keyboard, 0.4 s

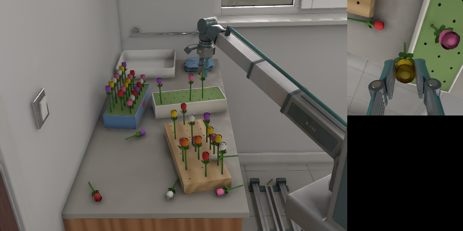R 116 742 1714, -9 100 -4, -45 0 89, 25. Base. Camera 983, -2 49 87, 100 3 0

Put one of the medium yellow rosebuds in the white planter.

> a30 f6 w73 q3 x3
